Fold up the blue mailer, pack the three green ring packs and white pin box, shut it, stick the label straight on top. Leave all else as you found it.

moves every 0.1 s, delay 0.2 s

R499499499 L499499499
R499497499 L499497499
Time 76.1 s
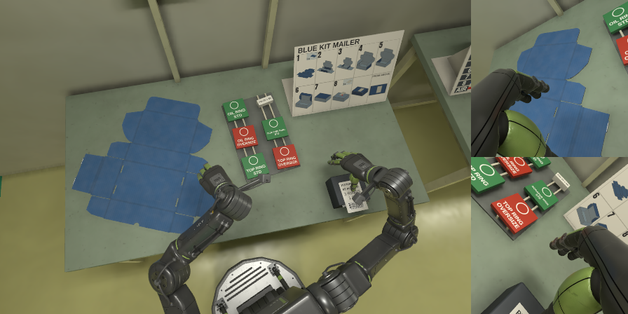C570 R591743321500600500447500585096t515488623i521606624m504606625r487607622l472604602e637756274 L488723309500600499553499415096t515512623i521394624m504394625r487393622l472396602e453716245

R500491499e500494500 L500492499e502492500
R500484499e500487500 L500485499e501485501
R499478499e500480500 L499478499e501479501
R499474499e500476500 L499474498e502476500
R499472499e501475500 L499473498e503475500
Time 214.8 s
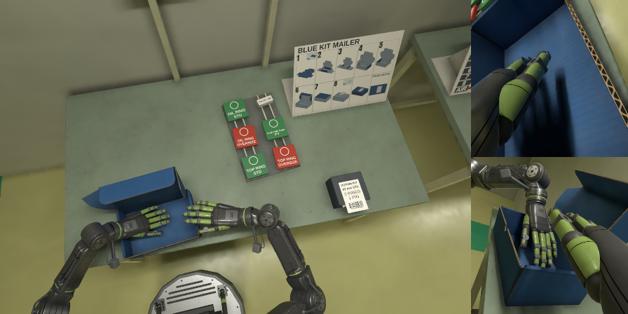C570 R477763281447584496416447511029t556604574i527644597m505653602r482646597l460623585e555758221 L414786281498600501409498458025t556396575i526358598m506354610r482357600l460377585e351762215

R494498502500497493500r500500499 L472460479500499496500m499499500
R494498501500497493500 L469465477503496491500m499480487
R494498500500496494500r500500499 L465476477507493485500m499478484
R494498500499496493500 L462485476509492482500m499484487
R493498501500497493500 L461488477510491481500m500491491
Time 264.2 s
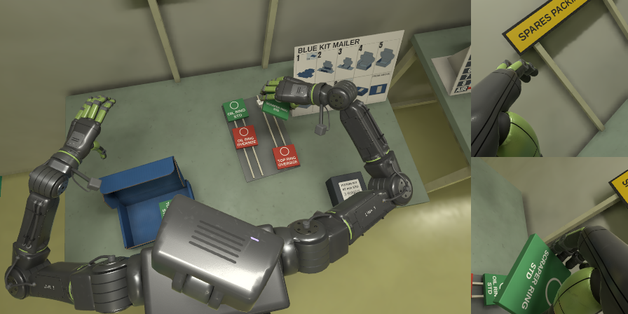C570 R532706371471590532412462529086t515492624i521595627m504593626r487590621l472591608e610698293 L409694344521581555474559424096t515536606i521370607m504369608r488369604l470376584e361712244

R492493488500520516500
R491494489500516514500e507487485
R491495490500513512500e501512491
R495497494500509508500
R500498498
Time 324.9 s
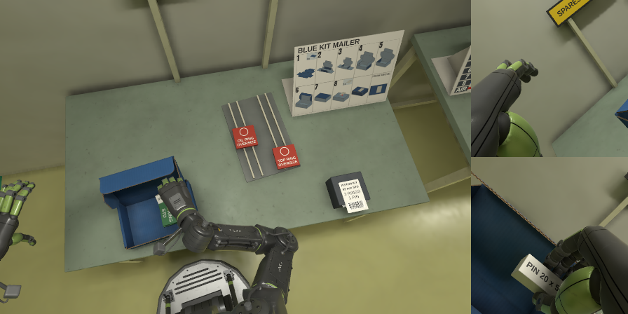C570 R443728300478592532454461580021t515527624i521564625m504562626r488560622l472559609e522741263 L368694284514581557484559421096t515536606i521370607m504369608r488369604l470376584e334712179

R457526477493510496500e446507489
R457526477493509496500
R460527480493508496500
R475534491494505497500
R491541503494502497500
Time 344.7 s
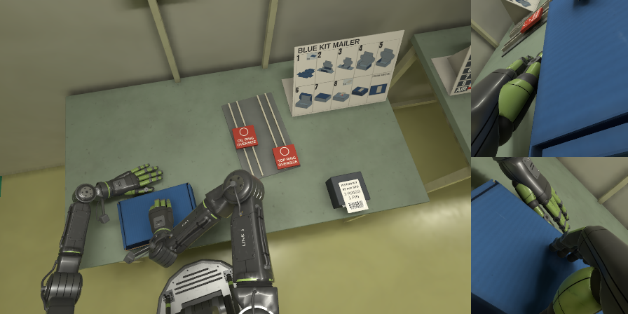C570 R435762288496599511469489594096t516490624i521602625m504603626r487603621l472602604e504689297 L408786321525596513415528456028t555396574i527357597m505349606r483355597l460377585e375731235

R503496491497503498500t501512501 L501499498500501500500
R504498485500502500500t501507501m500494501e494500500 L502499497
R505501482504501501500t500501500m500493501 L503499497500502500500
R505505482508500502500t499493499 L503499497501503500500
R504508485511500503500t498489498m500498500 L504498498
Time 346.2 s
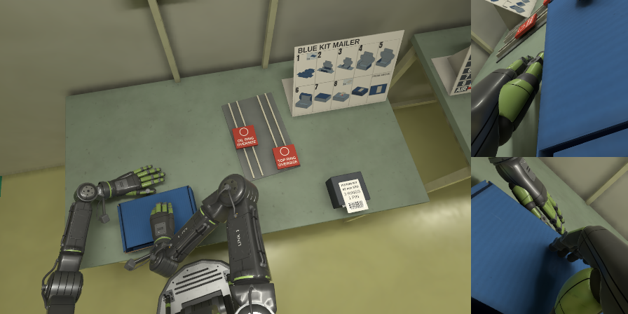C570 R435764286494598520474479594096t516485621i521602625m504603625r487603621l472602604e502696295 L410786320526596512413529460028t555396574i527357597m505349606r483355597l460377585e375731235

R500501502501500500500t500505502
Rt500509503
Rt501511504
Rt500514504
Rt500514504 L499493500503501500500
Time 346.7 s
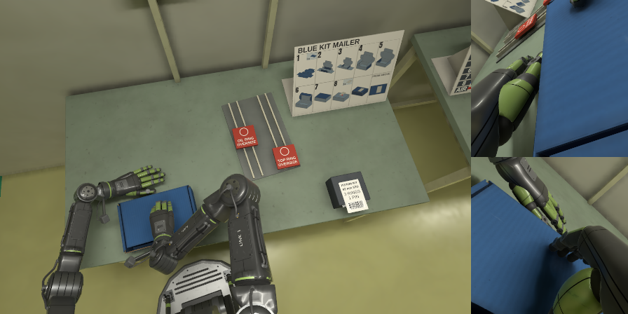C570 R435764287494598519474480594096t516485622i521602625m504603625r487603621l472602604e502696295 L410786320526596512413529460028t555396574i527357597m505349606r483355597l460377585e375731235

Rt499514503 L497481502507503500500
Rt499510502 L494474501509503500500
L493473497509503500500
L492480489507503499500
Rt500505501 L491490480e482505478
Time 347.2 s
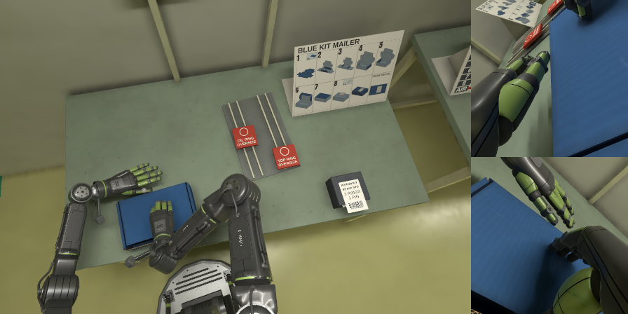C570 R434764287494598519474480594094t515494624i521602625m504603625r487603621l472602604e502695295 L407777321526594522411533467028t555396574i527357597m505349606r483355597l460377585e371732231

R501501499501500500500t500504501 L492501479501500501500e486505480
R502500496500501500500 L494509488500500502500e495503490
R502499494499501499500 L496513497499500503500
R502498492498500499500t500501500 L497514499499500503500
R502496493495500499500 L498509499500500503500
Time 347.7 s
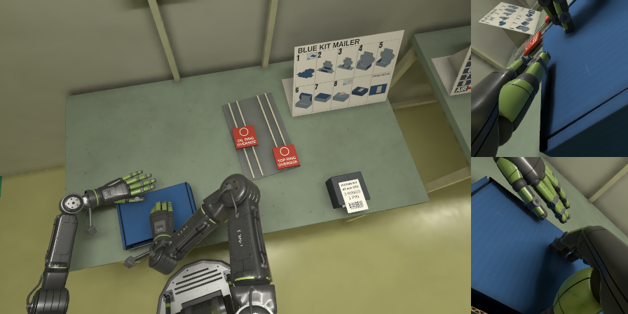C570 R435764286495598517474482595090t515498625i521602625m504604625r487603621l472602604e502696295 L403778314525594524410532469028t555396574i527357597m505349606r483355597l460377585e366734224

R502493495489500497500t500498499e507489503 L499507498
R502490496484500495500 Lt500501503
R501491497482500495500t499496499m500495501 Lt500502505
R504494493484499496500m500494502 L499505499500500502500
R509497483489499498500t499495500i500498501m500492503 Lt501504506
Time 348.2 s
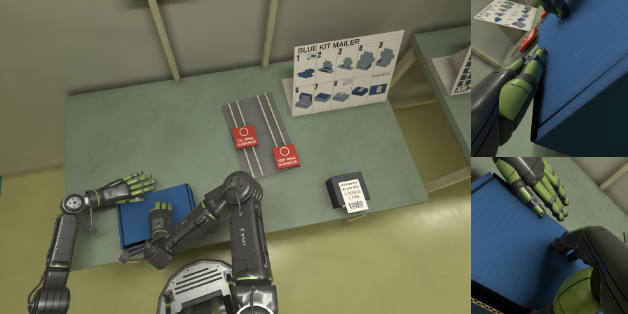C570 R435760285500600500475500597087t517503626i521604625m504608623r487603621l472602604e505691296 L403779314524594524410531469025t555393569i527357597m505349606r483355597l460377585e366734224

R510501479497500500500m500491503 Lt501504507
R508503484506500502500t499493499i500500501m500499500e494505499 Lt498503508
R506506489512500503500t499493499
R503507494515500504500m500502499 Lt498503508
R502508495516500504500 Lt498504508
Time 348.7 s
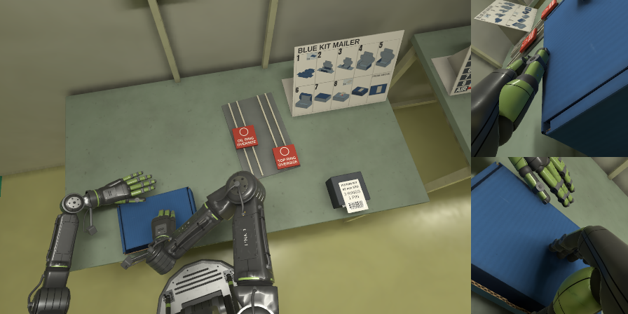C570 R439761277499600502474498596093t515493625i521602625m504601626r487603621l472602604e504693296 L403779314525594524410532469027t557395571i527357597m505349606r483355597l460377585e366734225

R502508496517500504500
R501506496513500504500m500501500e484512495 Lt498504508
R500502498506500502500 Lt498505509
hold
Lt497505509
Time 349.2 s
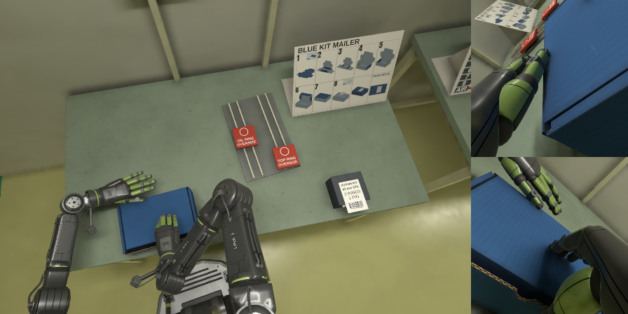C570 R439765276493596526475473593096t515491624i521601626m504603625r487603621l472602604e496700293 L403779314526594523410532469027t557395572i527357597m505349606r483355597l460377585e366734225

Lt497505510
hold
Lt497505509
R500500501 Lt499505507
hold
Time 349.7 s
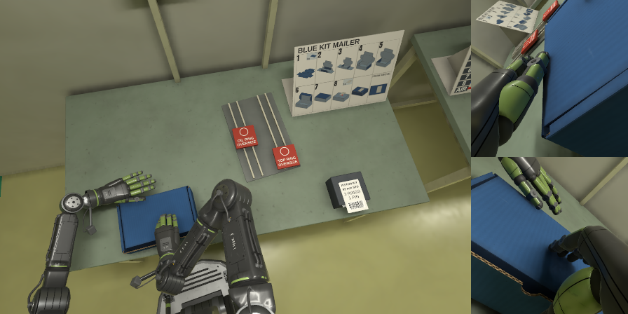C570 R439765276493596526475473593096t515491624i521602626m504603625r487603621l472602604e496700293 L403778314526594523411533470027t554395574i527357597m505349606r483355597l460377585e366734225

R501500500i500502499 Lt500506508
Lt498505509
Ri500502499 Lt499506509
hold
Ri500503499 L499508500t498505509
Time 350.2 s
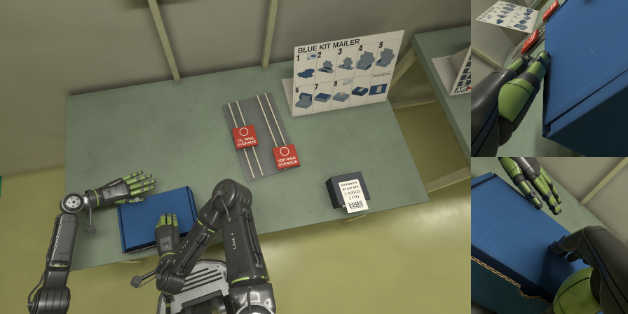C570 R439765277493596526475473593095t515491624i521600626m504603625r487603621l472602604e497700293 L403778314526594523411533469028t555396574i527357597m505349606r483355597l460377585e366734225

L501500503501500501500
L504494508501501499500t498505508
L508497515501500500500t497503506
L513503517499499501500t497503505
Ri500504499 L516510511496498501500t500497495
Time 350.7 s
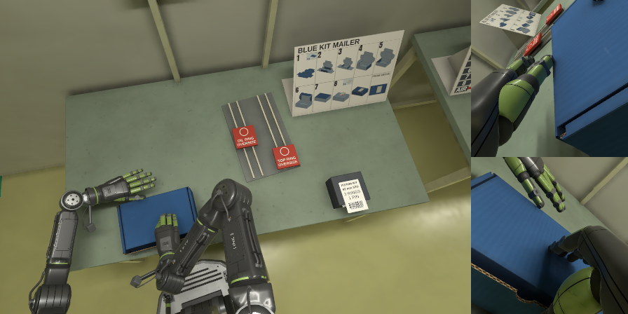C570 R439765277493596526475473593095t515491624i521600626m504603625r487603621l472602604e497700293 L405777317529593523411535470033t555401582i527357597m505349606r483355597l460377585e368733229

L516515503494498502500t501495492
Ri501504498 L517518498492498502500
R500499500 L516517497492497501500t501498496
R498500505499501500500i500501500 L511510495495498500500
R496500511 L505503493
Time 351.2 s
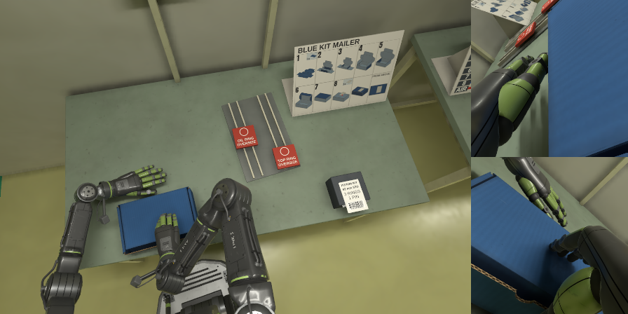C570 R439765277493596526475473593096t515491624i521602626m504603625r487603621l472602604e496700293 L413785320526596513412529463029t555397575i527357597m505349606r483355597l460377585e376732235

R496500512499501500500 L502499494
R497500510498500500500 L500499497
R498500509498500499500i500499500
R498500509 Lt503500500
R498500509499500500500t501504501m499499500e503493502
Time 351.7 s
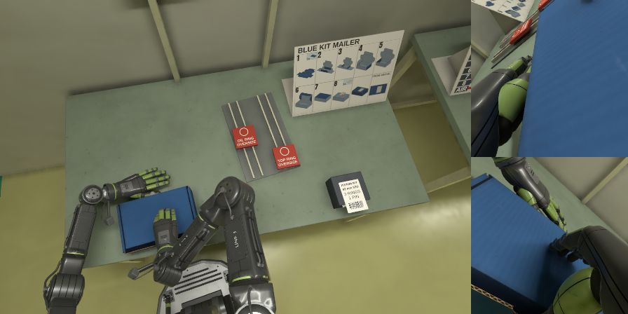C570 R437765282494597523476476594096t514488623i521603625m504603625r487603621l472602604e499698294 L414786318526596512412528462028t553396574i527357597m505349606r483355597l460377585e376733233

R498500510499500500500 Lt503500500
R499500507t501506502
Rt501507502m500500501 Lt505502499
Rt501509502 Lt507502499
Rt501509502
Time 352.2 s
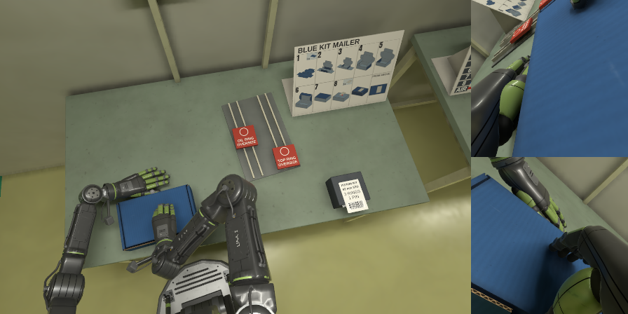C570 R436765285494597522475477594096t515487623i521602625m504602625r487603621l472602604e500696295 L414786318526596511412528461026t550394575i527357597m505349606r483355597l460377585e376733234

Rt501508502
Rt501508502 Lt509503499
Rt501509502 Lt508503499
R502499498499500500500 L500499502501500500500t510503499
R503497496499499500500t500508502 L498499507
R503496494t500506501 L496499509501499500500t507503500
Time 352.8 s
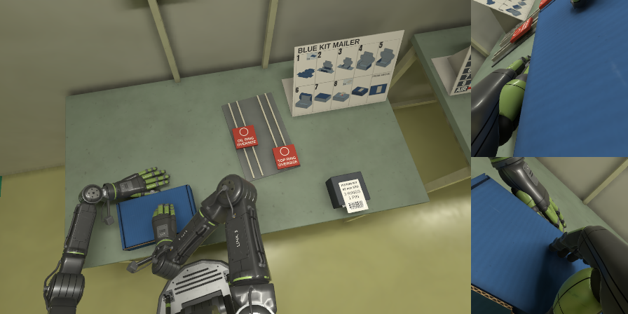C570 R437765285494597523475477594096t515490623i521602625m504602625r487603621l472602604e500696295 L414786318526596511412528461027t552395574i527357597m505349606r483355597l460377585e376732234

R503494493499498500500 L495495509t505502500
R502485493t500503500m501500500 L489480505500499501500t498499501
R501475494498500499500t499496500e503484505 L483463501t495498501
R502471496497500499500e504480504 L477459493501499499500
R505471499t500495499e510481504 L476463484502499497500
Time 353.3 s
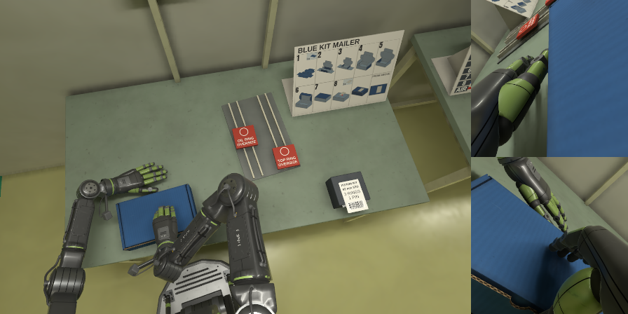C570 R438760282494598521473478594091t516497624i521602625m504603626r487603621l472602604e501692296 L410781323525596512413528459030t560398574i527357597m505349606r483355597l460377585e374729236

R509474505e517482504 L475471474502499496500
R513477510m499500500e521481503 L475477466502498495500t501500500
R516478513501500500500e524479502 L475480462502497494500
R517478513502500501500 L475481462503498494500
R516478513503500501500 L475480462503498494500t499500500e477500460
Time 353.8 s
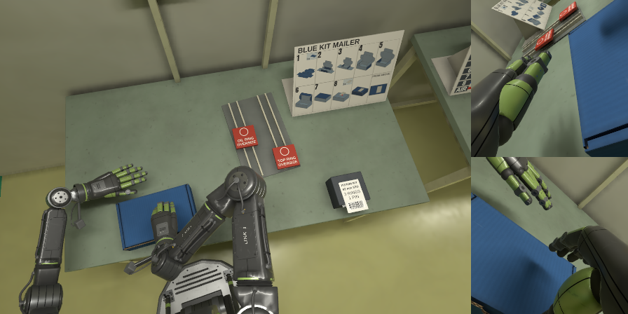C570 R442746285495598519473480594096t515491624i521602625m504603626r487603621l472602604e510682298 L396765311531594516416535458029t557397575i527357597m505349605r483355597l460377585e358732219

R516480514 L475481462502498494500t498499500
R516480514502500500500 L475481463502498494500
R516480513 L477483465502498495500t499500500
R511487507 L486489478501499497500
L496496492t499500500
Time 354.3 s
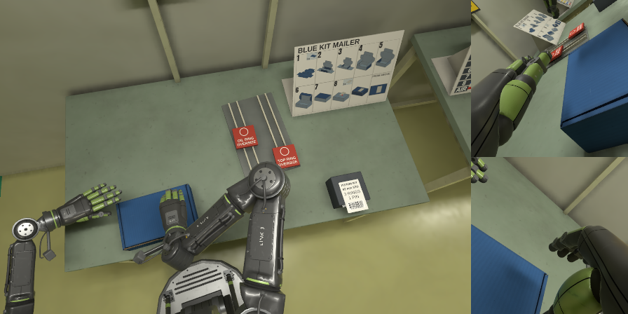C570 R450735292494597523473476593096t515491624i521602625m504603626r487603621l472602604e525673296 L383754291540589523423546456028t556396575i527357597m505349605r483355597l460377585e348731197

L501499500t500499500
hold
L501499500500500500500
R501499499501500501500 Lt497499500
R500498499502493493500 L500494498501497500500t495498500
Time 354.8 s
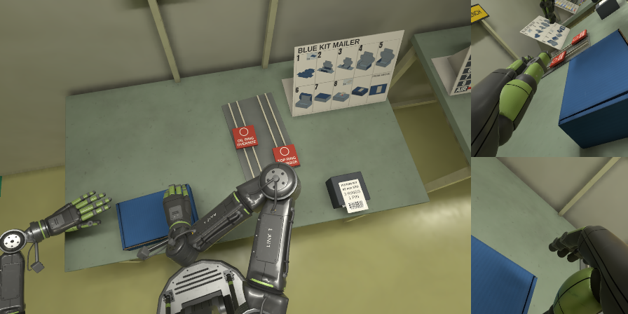C570 R452733294494597523473476593096t515491624i521602625m504603626r487603621l472602604e526672296 L380753288541588524424548456029t557397574i527357597m505349605r483355597l460377585e347730196

R500498501504481480500e491478499 L498485497501493499500t498499500
R499497503505473472500 L497478496502490499500t502501500
R499495505506469469500 L496476496502489499500
R501493507507468470500 L496477496502489498500
R502491509507468471500e493468492 L497477497502489498500
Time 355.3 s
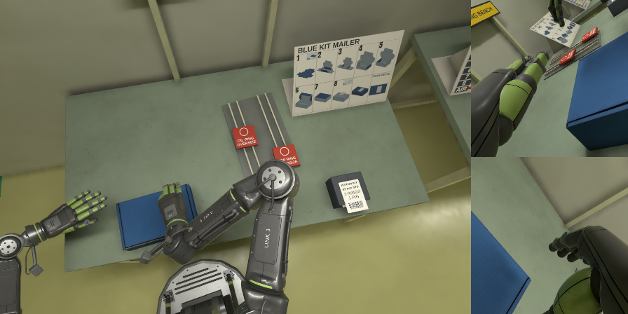C570 R452733295515594530440485579096t515491624i521602625m504603626r487603621l472602604e523662295 L379746287539587530430549449028t554396574i527357597m505349605r483355597l460377585e345729189

R502490511508467471500e495467491 L497477497502489499500
R502488513508466472500e496469489 L497476497502489499500
R502488514508466472500 L496477497502489498500
R502487516509466473500 L497477497502490498500
R502486517510465474500e505483491 L497477497502490499500e492488488
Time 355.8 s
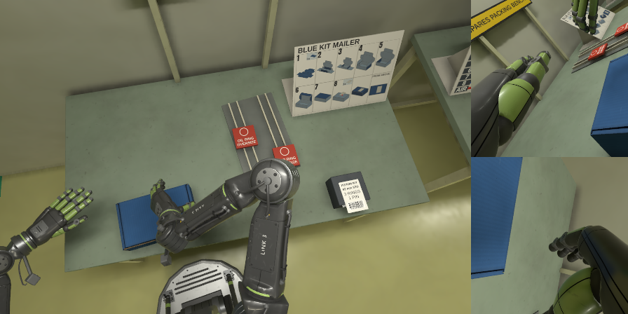C570 R453727302535573559407521529096t515491624i521602625m504603626r487603621l472602604e520645290 L376734286534585541443553437028t556396574i527357597m505349605r483355597l460377585e342725181

R502485518510465475500e512494495 L497476497502489499500
R501485519511465476500e515500497 L498477497502489499500
R500486520511464476500e516503498 L497477497502489499500
R500486520512464476500e517505498 L497477497502489499500
R499485520513464477500e517503497 L497476497502489499500
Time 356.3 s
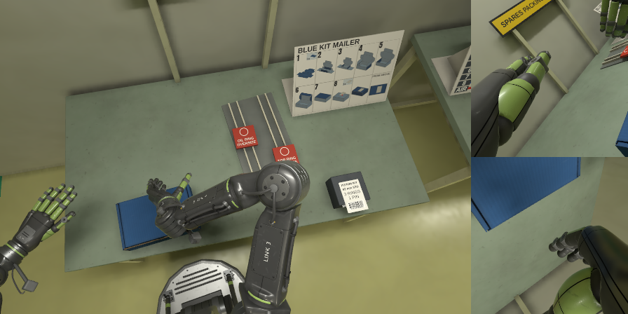C570 R453720312519548586422560483096t515491624i521602625m504603626r487603621l472602604e524640287 L374723286528583549457556430028t556396574i527357597m505349605r483355597l460377585e339720176

R499485519514464478500e517503497 L497477497502490498500
R500486518515463478500e519505497 L497477497502489498500
R501487517515463479500e521509497 L497477497502489499500
R504488515515463479500e523511496 L498477497502489499500
R504491510512472484500e518508497 L499482497502492499500
